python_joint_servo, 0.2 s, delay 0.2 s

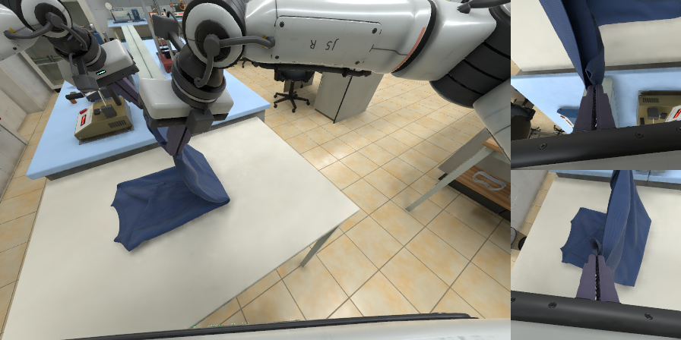R joints 107 10 -88 95 -86 60 54, 445 158 1088, 23 52 -82, 61 -73 -29, 3. L joints 98 48 -81 82 -106 79 -120, 658 311 1089, 54 1 -84, -37 90 -23, 3. Torso joints 366. Base. Head -3 48. Camera 149 -4 1333, 67 -4 -74, -5 -100 0
right.servo_j([1.864, 0.170, -1.544, 1.658, -1.495, 1.054, 0.938])
right.gripper.move(0.003)
left.servo_j([1.711, 0.832, -1.412, 1.427, -1.843, 1.378, -2.088])
left.gripper.move(0.003)
torso.move(0.366)
base.move(0.000, 0.000, 0.000)
head.move(-0.054, 0.838)

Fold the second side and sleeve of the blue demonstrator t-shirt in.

right.servo_j([1.872, 0.270, -1.553, 1.734, -1.512, 1.062, 0.997])
right.gripper.move(0.004)
left.servo_j([1.715, 0.694, -1.420, 1.321, -1.826, 1.355, -2.135])
base.move(0.000, 0.000, 0.076)
